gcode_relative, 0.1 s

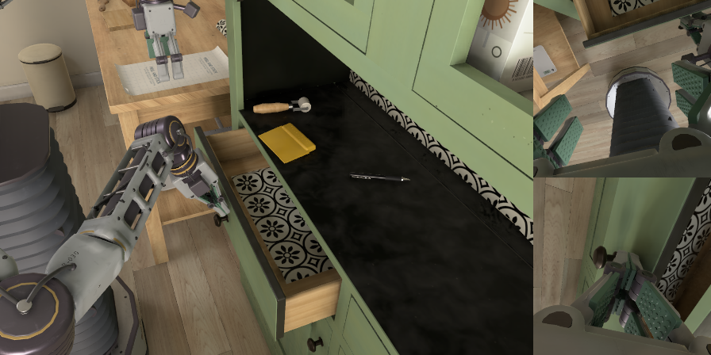R 554 -212 815, 45 0 -90, 90 0 45, 0. L 508 -4 1062, 0 0 -100, 0 -100 0, 112. Camera 388 -914 1490, 28 71 -64, 93 -37 0

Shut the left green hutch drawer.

T1 G91 G1 X18.6 Y0.4 Z-0.4 A-0.1 B-2.3 C0.0 S0.0
T2 G91 G1 X0.0 Y-0.1 Z0.0
